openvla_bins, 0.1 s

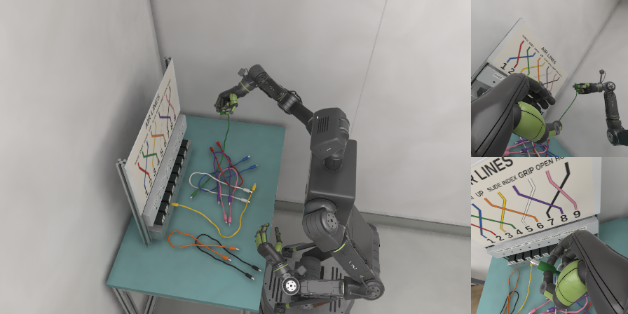R -53 -177 1873, -25 97 -4, -86 -20 48, 2, tips 17 34 107, 19 57 109, 6 46 62, -10 43 56, -23 42 51. L 139 276 1714, 11 -81 58, 87 36 34, 29, tips 15 -25 125, 21 -69 125, 4 -69 125, -12 -69 122, -27 -71 109. Base. Camera 1746, -2 -64 -77

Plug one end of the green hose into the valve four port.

131 117 117 120 124 136 0 128 130 126 129 126 126 128 128 128 128 128 128 128 128 128 128 128 128 128 128 128 78 128 128 128 128 128 128 128 128 128 128 128 128 128 128 128 128 128 128
